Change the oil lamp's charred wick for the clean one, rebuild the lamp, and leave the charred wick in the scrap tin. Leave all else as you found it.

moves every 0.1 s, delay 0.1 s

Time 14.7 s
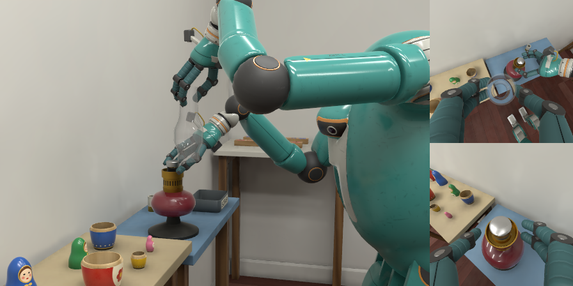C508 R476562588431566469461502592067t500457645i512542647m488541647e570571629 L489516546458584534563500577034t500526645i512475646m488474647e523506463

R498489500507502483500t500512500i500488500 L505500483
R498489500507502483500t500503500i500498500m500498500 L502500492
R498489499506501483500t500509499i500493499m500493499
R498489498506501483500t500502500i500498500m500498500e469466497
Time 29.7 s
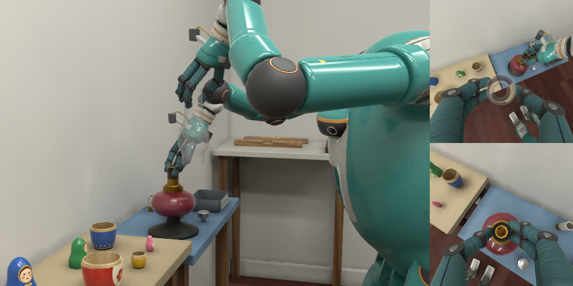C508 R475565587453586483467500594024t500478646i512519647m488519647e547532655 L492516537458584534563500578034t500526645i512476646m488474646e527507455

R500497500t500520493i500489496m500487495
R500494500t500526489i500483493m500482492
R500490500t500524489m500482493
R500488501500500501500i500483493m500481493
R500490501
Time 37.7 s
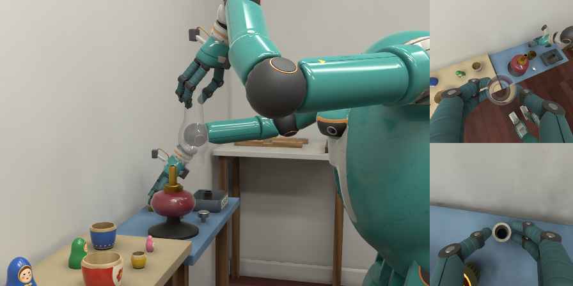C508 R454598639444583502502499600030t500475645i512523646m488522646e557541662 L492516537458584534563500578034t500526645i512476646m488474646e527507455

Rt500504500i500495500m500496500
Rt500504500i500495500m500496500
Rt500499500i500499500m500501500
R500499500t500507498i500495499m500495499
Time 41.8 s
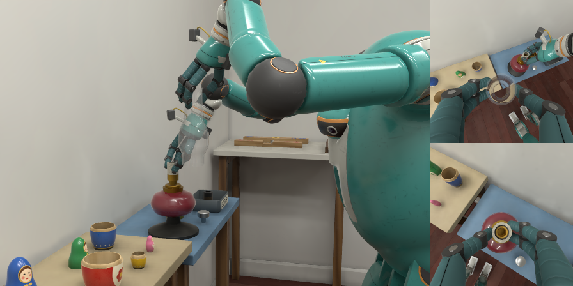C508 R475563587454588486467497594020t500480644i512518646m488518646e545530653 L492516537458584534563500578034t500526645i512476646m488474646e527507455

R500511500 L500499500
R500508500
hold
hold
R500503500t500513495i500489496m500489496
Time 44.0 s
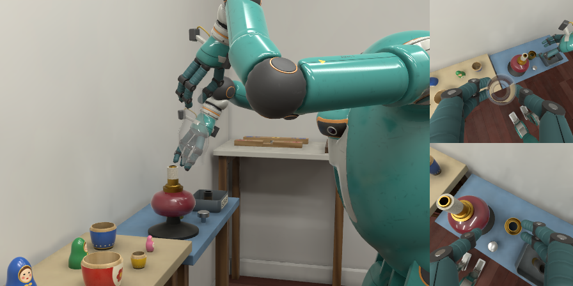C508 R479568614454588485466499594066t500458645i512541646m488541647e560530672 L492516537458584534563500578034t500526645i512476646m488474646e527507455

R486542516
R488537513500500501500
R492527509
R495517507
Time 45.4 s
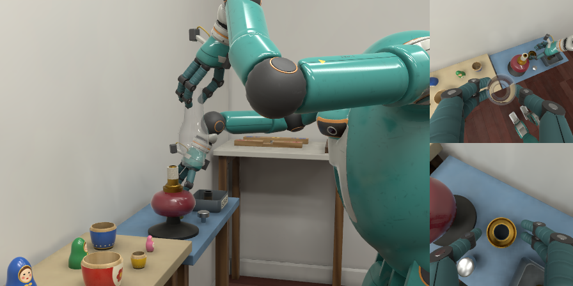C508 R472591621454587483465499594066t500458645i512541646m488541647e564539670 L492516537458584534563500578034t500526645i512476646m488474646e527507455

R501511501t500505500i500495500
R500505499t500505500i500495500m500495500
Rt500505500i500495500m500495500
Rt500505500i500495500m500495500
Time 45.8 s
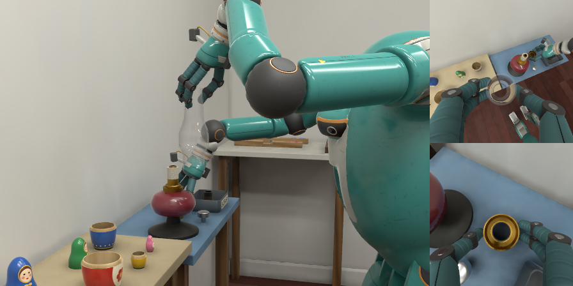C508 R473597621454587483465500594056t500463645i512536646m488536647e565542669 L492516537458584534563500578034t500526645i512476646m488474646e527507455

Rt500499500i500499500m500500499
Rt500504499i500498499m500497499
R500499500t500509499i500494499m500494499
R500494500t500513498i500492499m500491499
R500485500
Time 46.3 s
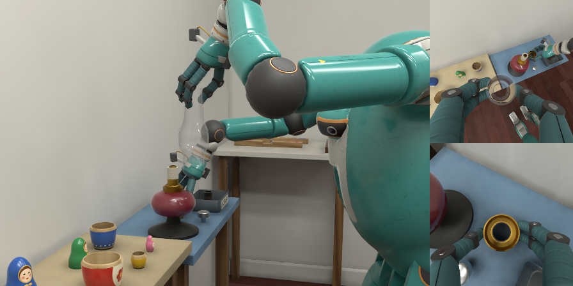C508 R473597621454587483465500594052t500465645i512534646m488535646e565542669 L492516537458584534563500578034t500526645i512476646m488474646e527507455

R500472497i500491499m500490499
R501462493
R501454489
R500450486e487479501
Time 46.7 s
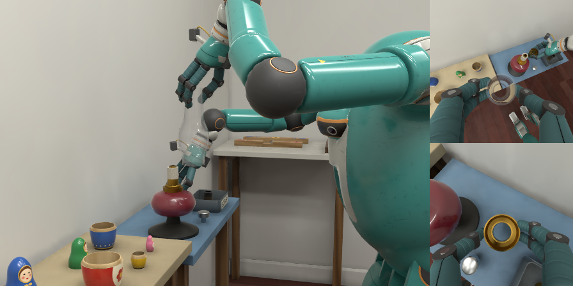C508 R473584619454587483465499594051t500466645i512534646m488534647e562536670 L492516537458584534563500578034t500526645i512476646m488474646e527507455

R500449484499501499500e485477499
R501448484e484477497
R501449482500501500500e483479495
R501452479e481480491
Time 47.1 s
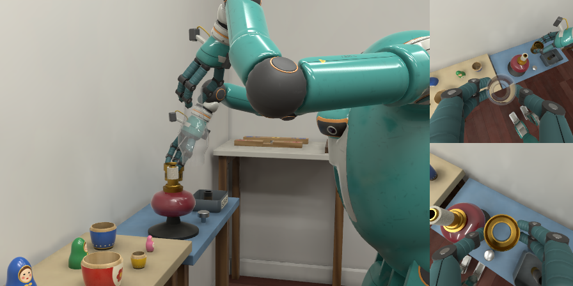C508 R473564613454587483466500594051t500466645i512534646m488534647e557529670 L492516537458584534563500578034t500526645i512476646m488474646e527507455

R501460470e478483485
R501469463e477486480
R503485458
R503497459
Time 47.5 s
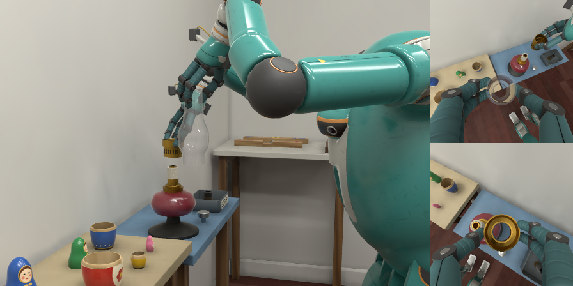C508 R474547601454587484466500594051t500466645i512534646m488534647e548521664 L492516537458584534563500578034t500526645i512476646m488474646e527507455

R502506468
R501506479
R500504490
hold
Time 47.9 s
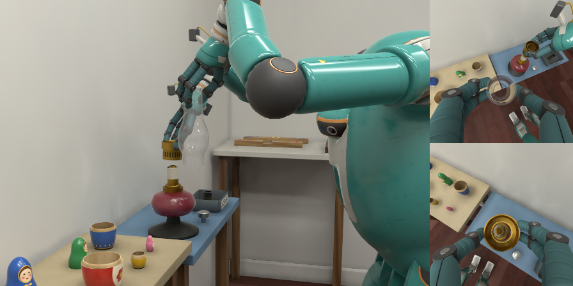C508 R475547588454587484466500594051t500466645i512534646m488534647e543522655 L492516537458584534563500578034t500526645i512476646m488474646e527507455

hold
hold
hold
R501507501
R501514500
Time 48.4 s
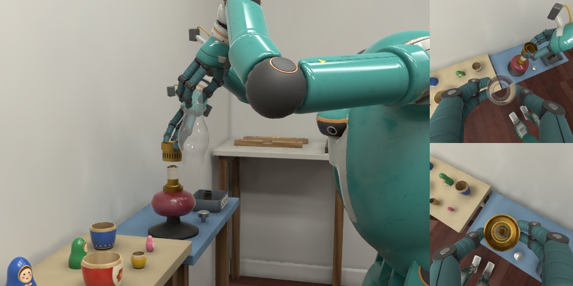C508 R475549587454587484466500594051t500466645i512534646m488534647e543523655 L492516537458584534563500578034t500526645i512476646m488474646e527507455

R501521500
R500523500
R500525500
R500523500
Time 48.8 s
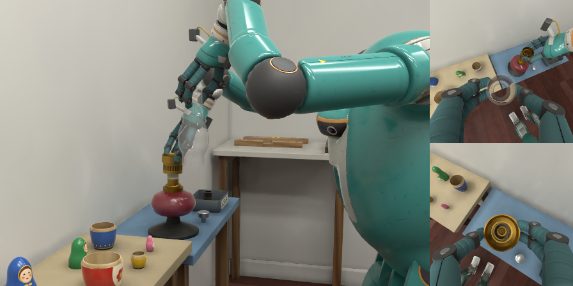C508 R475558587454587484466500594051t500466645i512534646m488534647e545529655 L492516537458584534563500578034t500526645i512476646m488474646e527507455

R500518501
R500512500
R501509500
R501508500e501501501
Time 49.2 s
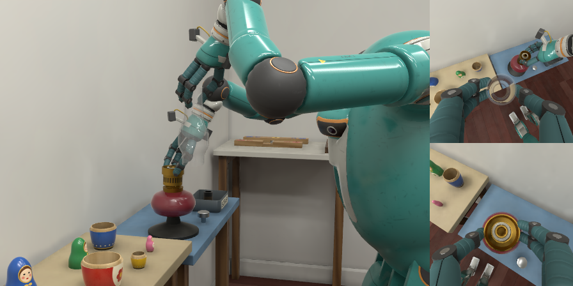C508 R475564587454587484466500594051t500466645i512534646m488534647e546531655 L492516537458584534563500578034t500526645i512476646m488474646e527507455

R500505500
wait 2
Rt500506499i500495499m500495499
R500500500t500499500i500500501m500499500
Rt500498500i500502500m500502500
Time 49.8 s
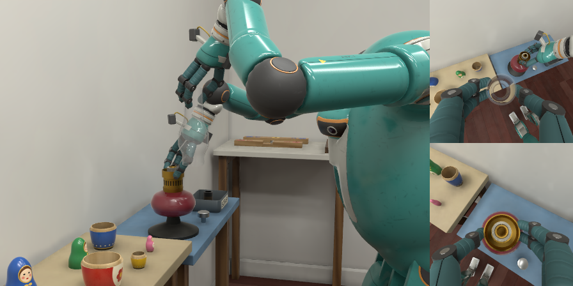C508 R475566587454587484466500594052t500465645i512534647m488534647e546532655 L492516537458584534563500578034t500526645i512476646m488474646e527507455

R500498500t500498500i500503500m500503500
R500492500t500497500i500504500m500504500
R500484500t500501500i500495500m500495500
R503480503500501498500t500501500i500495500m500495500
R507482508501502496500t500501500
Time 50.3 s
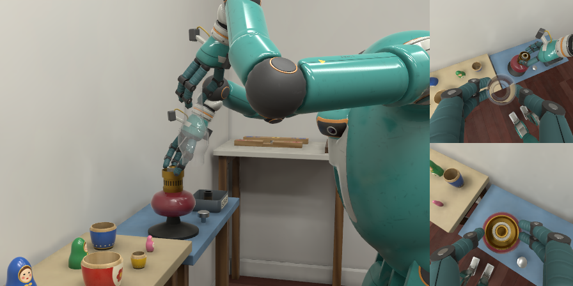C508 R475562587454587484466500594057t500462646i512537647m488537647e546530655 L492516537458584534563500578034t500526645i512476646m488474646e527507455

R514492518502503494500i500499500m500499500
R522505527502504491500t500505499i500497499m500497499
R525521531502504489500t500503500i500497500m500497500
R524532530503504488500t500505500e516506516
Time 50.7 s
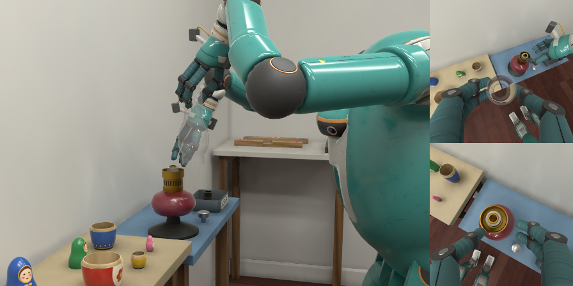C508 R481559594461591487470500596051t500464645i512532647m488532647e547527659 L492516537458584534563500578034t500526645i512476646m488474646e527507455

R520542525504505487500t500501500i500499500m500499500e513509510
R516546520503505487500t500506499i500496499m500496499
R512547515503505488500t500501500i500498500m500499500
R509543512503504489500t500505499i500496499m500496499
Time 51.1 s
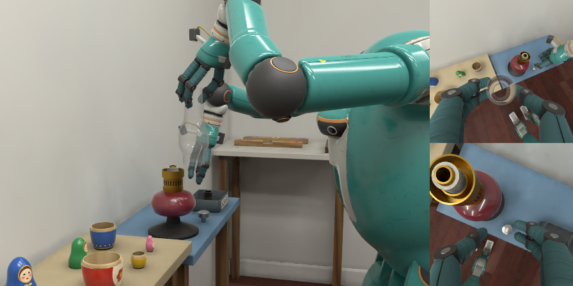C508 R490576605478597494477501597043t500468645i512529646m488529646e553532664 L492516537458584534563500578034t500526645i512476646m488474646e527507455

R506533508502503492500t500500501i500501501m500501501
R504522505501502496500
R502510502501501499500
R501503501i500501500m500501500
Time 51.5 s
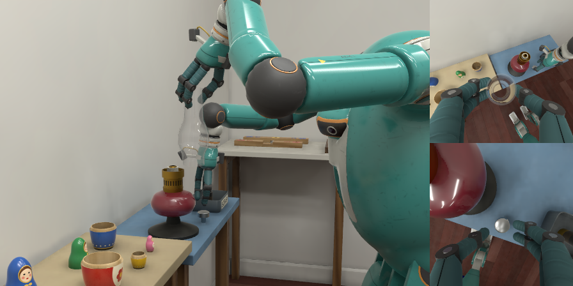C508 R493591609489599498482500598040t500470645i512528647m488528647e554537662 L492516537458584534563500578034t500526645i512476646m488474646e527507455

hold
hold
hold
R500504500
R499510499
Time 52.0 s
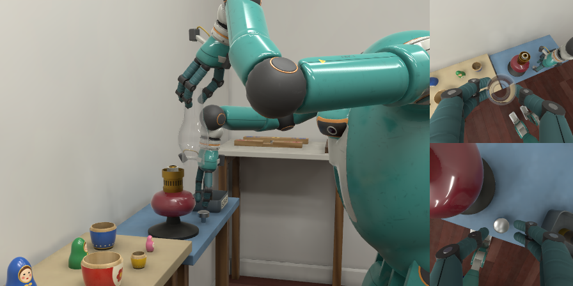C508 R493591610489599498482500598041t500470646i512529647m488529647e555537662 L492516537458584534563500578034t500526645i512476646m488474646e527507455

R500516499
R500517499t500505500i500495500m500496500 Lt500482495i500516494m500517495
R500514500m500495500
R500509500t500506500i500495500m500495500
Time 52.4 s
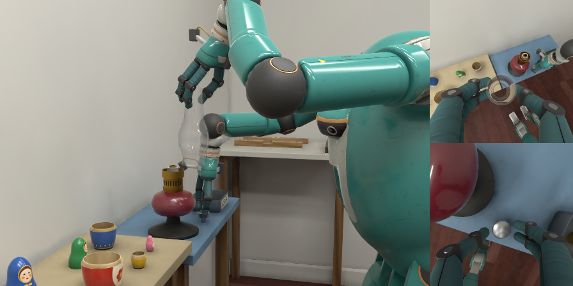C508 R493598609489599498482500598038t500472646i512527647m488528647e555540661 L492516537458584534563500578034t500527645i512476646m488475646e527507455

R500505500t500506500i500495500m500495500
Rt500506500i500495500m500495500 Lt500480494i500514495m500515495
Rt500506500i500495500m500495500
Rt500502499i500499499m500499499
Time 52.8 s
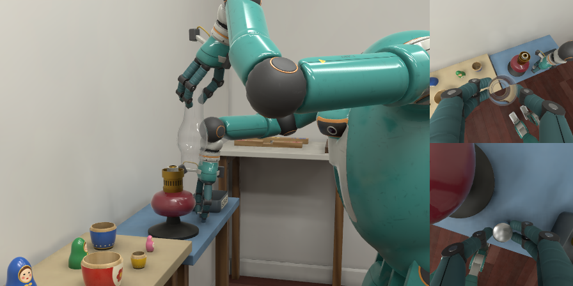C508 R493600609489599498482500598027t500477646i512522647m488523647e556541660 L492516537458584534563500578034t500528646i512477646m488475646e527507455

Rt500506498i500496499m500496499
Rt500510496i500493498m500493498
Rt500512495i500491497m500491497
R500499500t500511496
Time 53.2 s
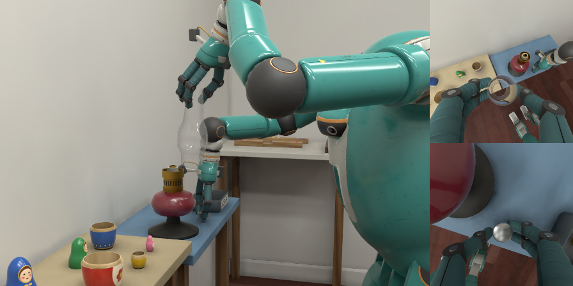C508 R493600609489599498482500598026t500479645i512521647m488523647e556541660 L492516537458584534563500578034t500528646i512477646m488475646e527507455

R500494500t500511496i500491497m500491497
R500487500
R500477497500499499500e493488503
R500467492500497499500e490484501
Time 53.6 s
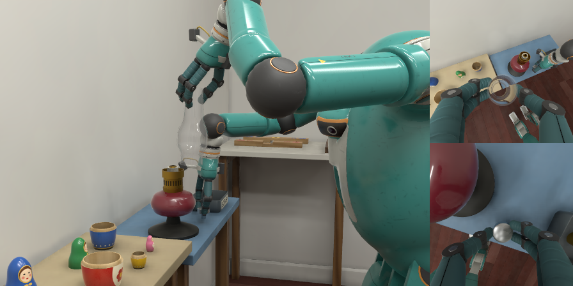C508 R493596609490599498482500598025t500479645i512521646m488522646e555540661 L492516537458584534563500578034t500528646i512477646m488475646e527507455

R500459487500497500500e488483498
R500455483500497500500e486482495
R501455482500496499500e484481492
R500454481500496499500e483480490
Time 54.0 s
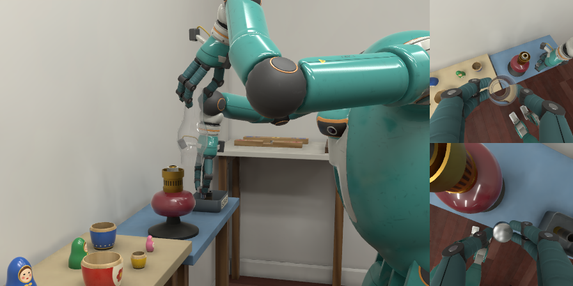C508 R494579603490599498477500597025t500479645i512521646m488522646e550533660 L492516537458584534563500578034t500528646i512477646m488475646e527507455

R497454480500496500500e481472490
R495457480500496500500e480465490
R488461481500497499500e480460487
R479467481500497499500e480466480
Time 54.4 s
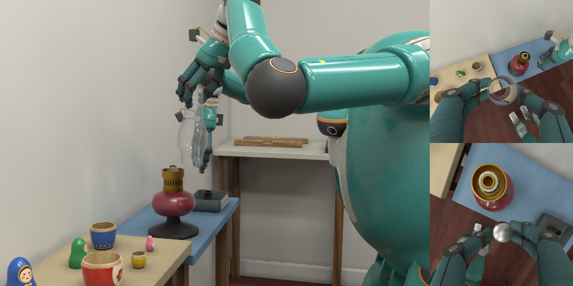C508 R491558594491600498471500596025t500479645i512521646m488522646e541517654 L492516537458584534563500578034t500528646i512477646m488475646e527507455

R472478483499497500500
R469490487499497500500
R474498492500498500500
R483501496
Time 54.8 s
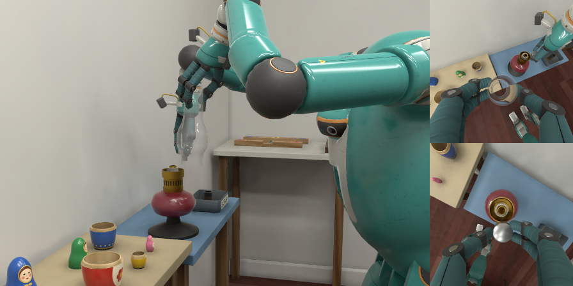C508 R480552588492600497467500594025t500479645i512521646m488522646e534510644 L492516537458584534563500578034t500528646i512477646m488475646e527507455

R492502499
hold
R500500500
hold
hold
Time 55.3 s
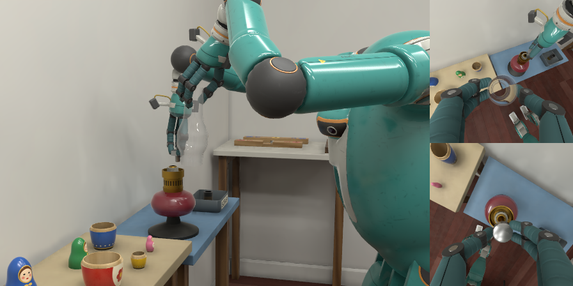C508 R478552588491600497467500594025t500479645i512521646m488522646e534510642 L492516537458584534563500578034t500528646i512477646m488475646e527507455

R499500499
R497501498501500501500
R496502498502500501500
R495503498502500501500 Lt500479493i500513496
R495503497502500500500
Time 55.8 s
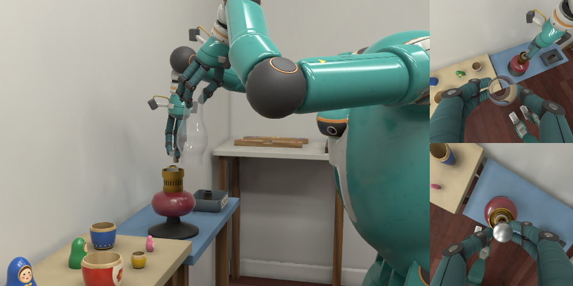C508 R476553587490600498467498594025t500479645i512521646m488522646e533510641 L492516537458584534563500578034t500528646i512477646m488475646e527507455

R496503497502500500500
R497503498
R498505500
R500506500
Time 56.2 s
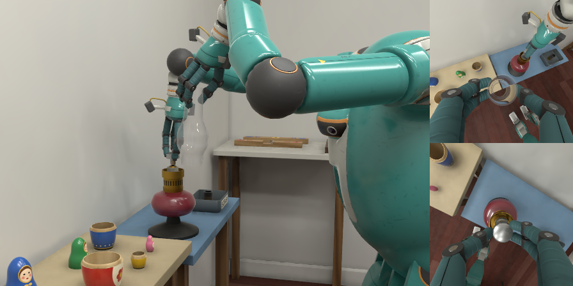C508 R475554586490599500467496594025t500479645i512521646m488522646e532510638 L492516537458584534563500578034t500527646i512477646m488475646e527507455

R500506500
R500505499
R500505500
R500506500
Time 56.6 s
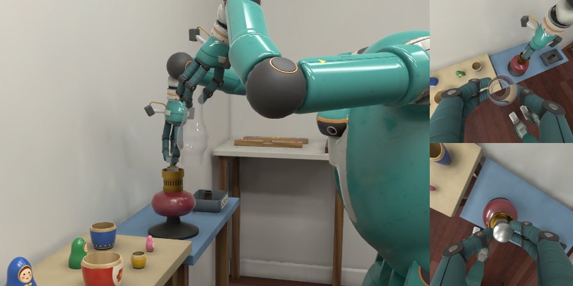C508 R474557586490599501467496594025t500479645i512521646m488522646e532511638 L492516537458584534563500578034t500527646i512477646m488475646e527507455

R500506500
R500506500
hold
hold
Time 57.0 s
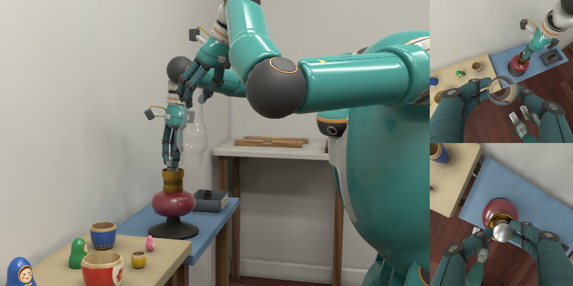C508 R474559586490599500467496594025t500479645i512521646m488522646e533513638 L492516537458584534563500578034t500527646i512477646m488475646e527507455

R501500500
hold
R500500500t500509497i500493498m500492498
Rt500504499i500497499m500497499
R500499500t500499500i500501500m500501500
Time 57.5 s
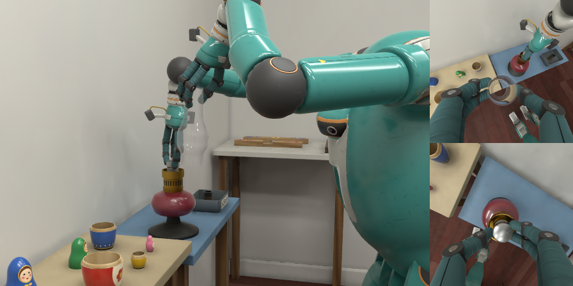C508 R475559586490599500467496594025t500479645i512521646m488522646e533513639 L492516537458584534563500578034t500527646i512477646m488475646e527507455

Rt500498500i500502500m500502500
R500498500t500500499i500500499m500500499
R500493500t500499500i500501500m500501500 L498499506
R501486500500500501500t500495500i500504500m500504500 L496499514
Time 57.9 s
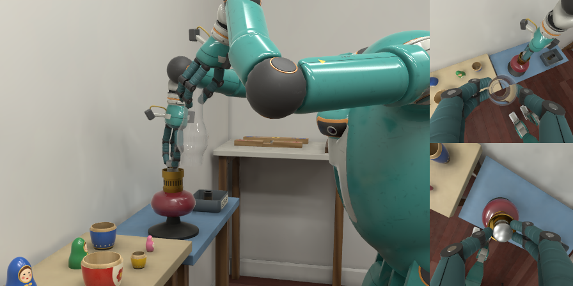C508 R475559586490599500467496594029t500477645i512523646m488524646e533513638 L492516537458584534563500578034t500527646i512477646m488475646e527507455

R507481505499500503500t500484500i500513500m500514500 L492500527500501500500
R516480513498501506500t500479500i500519500m500519500 L488500540500502499500
R527485523497503509500t500484500m500515500e521500545 L485500549500503500500
R537490531496504511500i500510500 L484501552500503500500
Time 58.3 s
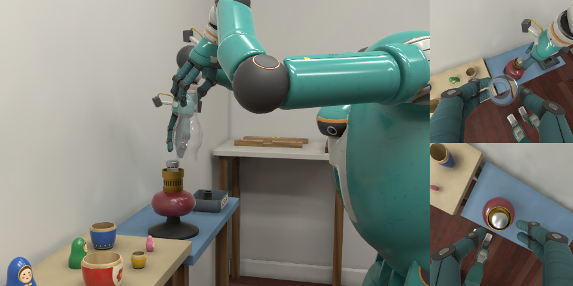C508 R479551589483599499468496595058t500461645i512536647m488538646e534511644 L487516551459585535564499577034t500527646i512477646m488475646e522506465

R543494534495503511500 L484502553500503500500
R544495534495503511500 L484502553500503501500
R544495534496503512500i500501500 L484504550500503501500
R544496535496503512500 L485505547500503500500
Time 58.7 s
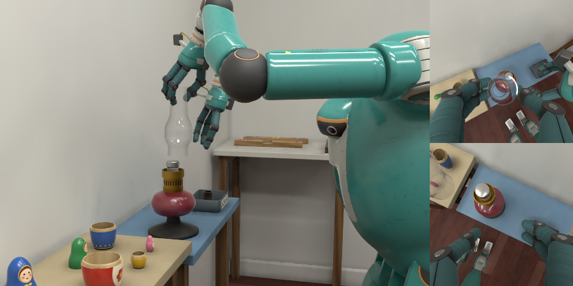C508 R496548604466594493474498597069t500456645i512542646m488542646e550513668 L480517574461585536568500574034t500527646i512477646m488475646e516503485

R543496533496503511500 L489505536
R539496531496503510500 L493503524501501501500e500502522
R531497523497502507500 L496502511
R520498515499501504500 L498501503
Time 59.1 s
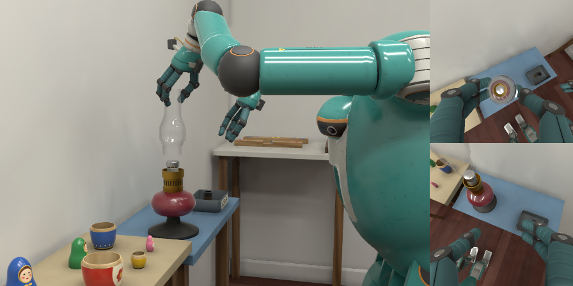C508 R515546620450586490479500598069t500456645i512542646m488543646e580508690 L476519588462585537570500572034t500527646i512477646m488475646e516502500

R510498507500500502500
hold
L500500500
hold
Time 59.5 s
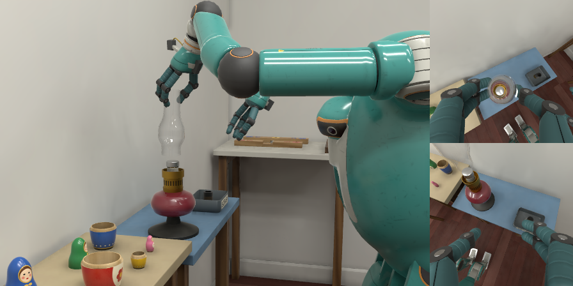C508 R517546621448585490479500598069t500456645i512542646m488543646e585506692 L475519588461584537570500572034t500527646i512477646m488475646e516502500

hold
L500505500500500499500i500512497
L500511500500500498500
L500516500499500498500
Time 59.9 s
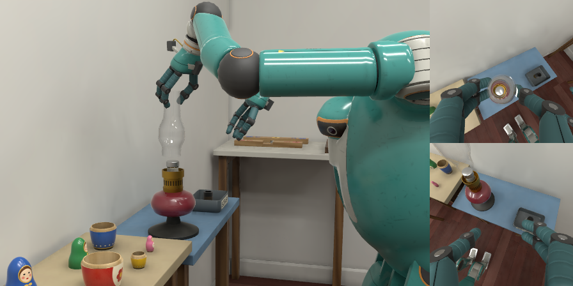C508 R517546621448585490479500598069t500456645i512542646m488543646e585506691 L475521588463585537569499572034t500527646i512476646m488475646e516503500

L499516499499500498500
L499514499
L500512499500500499500
L500510500
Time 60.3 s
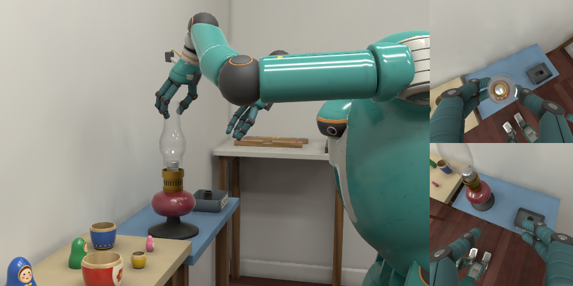C508 R517546621448585490479500598069t500456645i512542646m488543646e585506691 L475527588464586537570498572034t500527646i512476646m488475646e516505500

L500509500
L500510500
L500510500
L500510500
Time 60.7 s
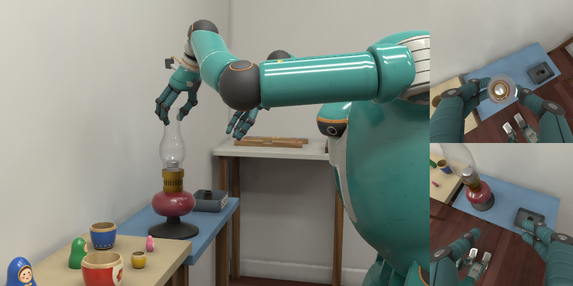C508 R517546621448585490479500598069t500456645i512542646m488543646e585506691 L475531588464586537570498572034t500527646i512476646m488475646e516508499

L500509500
L500506500
hold
hold
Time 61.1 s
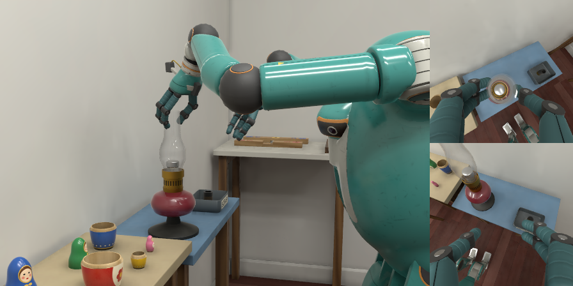C508 R517546621448585490479500598069t500456645i512542646m488543646e585506691 L475533588464586537570498572034t500527646i512476646m488475646e516509499

hold
L499502499t500489497i500507498m500508498
L499501499t500499500i500501500m500500501
L499500500t500502500i500499500m500499500
L500499500t500501500
L500494500t500501500i500498500m500498500
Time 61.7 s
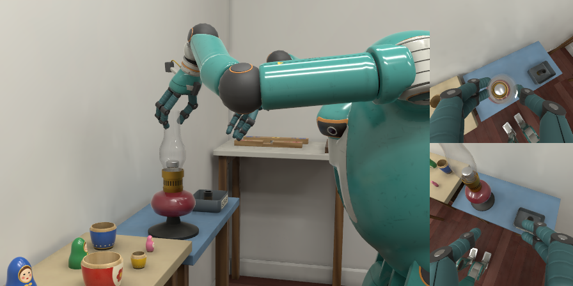C508 R517546621448585490479500598069t500456645i512542646m488543646e585506691 L475533588465586537569498572038t500529646i512475646m488473647e516509499

L501487499t500502500i500497500m500497500
L503480492t500511499i500487500m500488500
L506478482500499501500t500515499i500484500m500485500
L509480470500497501500t500512500i500486500
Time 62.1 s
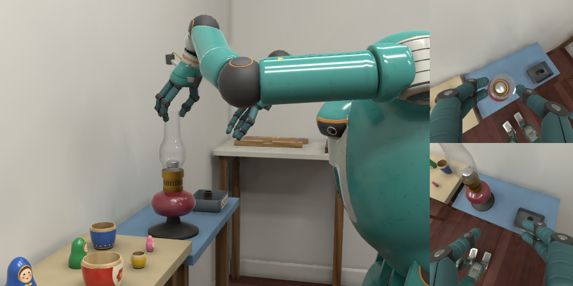C508 R517546621448585490479500598069t500456645i512542646m488543646e585506691 L476527585464586537569498572050t500535646i512468646m488467647e516506498

L512483461500497501500e501500468
L513485457500497501500
L514488456500497500500
L514489455500497500500
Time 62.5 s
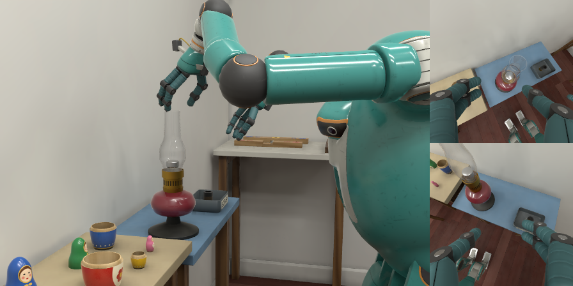C508 R517546621448585489479500598069t500456645i512542646m488543646e585506691 L481519569461585535566499575069t500544646i512458646m488458646e516505485

L514491456500497501500
L513494458500497501500
L512497463500498500500
L508499473
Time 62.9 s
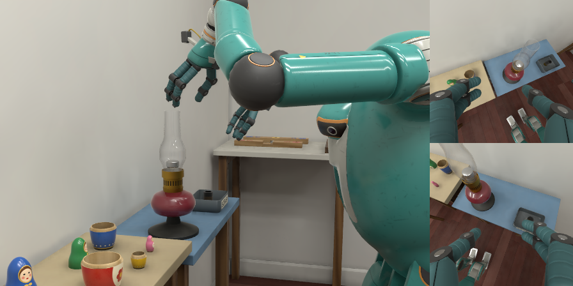C508 R517546621448585489479500598069t500456645i512542646m488543646e585506691 L488516548458584534562500578069t500544646i512457646m488458646e522505465

L505499483499499500500
L503500493
L501500498
hold
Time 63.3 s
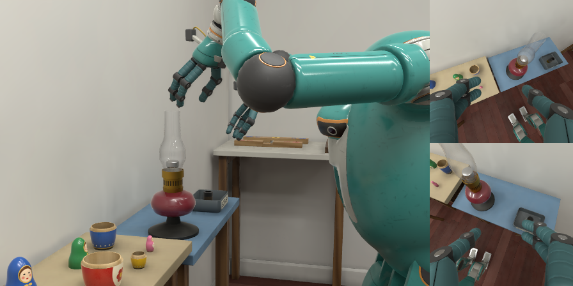C508 R517546621448585490479500598069t500456645i512542646m488543646e585506691 L490516544457584533562500579069t500544646i512457646m488458646e524505461

hold
hold
hold
hold
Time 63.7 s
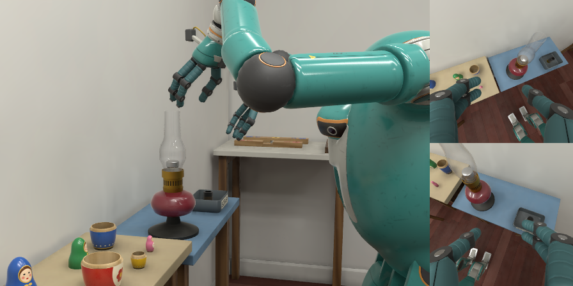C508 R517546621448585490479500598069t500456645i512542646m488543646e585506691 L489516544458584533562500579069t500544646i512457646m488458646e524505461

hold
hold
